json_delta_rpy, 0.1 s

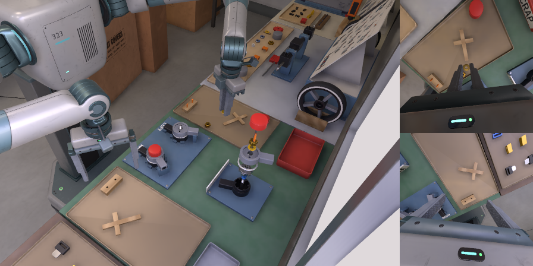R 488 -238 949, 0 0 -100, -60 -80 0, 128. L 595 222 887, 0 0 -100, 88 -47 0, 21. Base. Camera 941 -518 1642, -35 58 -74, 83 55 4

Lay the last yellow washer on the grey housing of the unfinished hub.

{"left": {"position": {"x": -15.0, "y": -24.3, "z": 0.1}, "rotation": {"roll": 0.1, "pitch": 0.1, "yaw": -2.5}, "grip": 0.10}}
